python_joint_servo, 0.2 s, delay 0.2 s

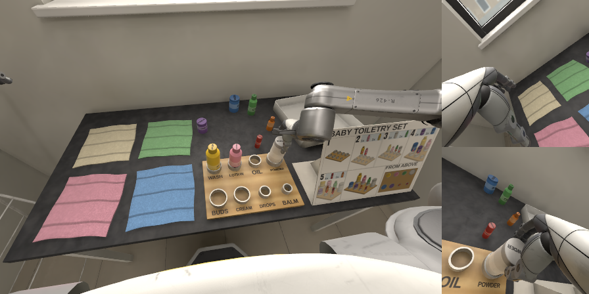R joints 54 80 -61 132 -135 78 -91, 493 -303 137, 0 0 -100, 95 -31 0, 51, tips 13 16 134, 25 83 135, 7 82 135, -11 47 60. L joints 20 86 18 128 85 -94 41, 498 455 427, 0 0 -100, -100 0 0, 104, tips 9 10 133, 25 -112 135, 7 -113 135, -11 -113 131. Torso joints 739. Base. Head -8 52. Camera 128 -10 630, 61 -8 -79, -14 -99 0
right.servo_j([0.941, 1.399, -1.069, 2.299, -2.351, 1.367, -1.591])
right.gripper.move(0.051)
right.move_thumb(0.013, 0.016, 0.134)
right.move_index(0.025, 0.083, 0.135)
right.move_middle(0.007, 0.082, 0.135)
right.move_ring(-0.011, 0.047, 0.060)
left.servo_j([0.350, 1.503, 0.315, 2.225, 1.484, -1.641, 0.723])
left.gripper.move(0.104)
left.move_thumb(0.009, 0.010, 0.133)
left.move_index(0.025, -0.112, 0.135)
left.move_middle(0.007, -0.113, 0.135)
left.move_ring(-0.011, -0.113, 0.131)
torso.move(0.739)
base.move(0.000, 0.000, 0.000)
head.move(-0.138, 0.908)

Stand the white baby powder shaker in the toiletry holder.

right.servo_j([0.924, 1.387, -1.079, 2.294, -2.378, 1.361, -1.583])
right.gripper.move(0.036)
right.move_thumb(0.011, 0.038, 0.130)
right.move_index(0.025, 0.071, 0.133)
right.move_middle(0.007, 0.071, 0.133)
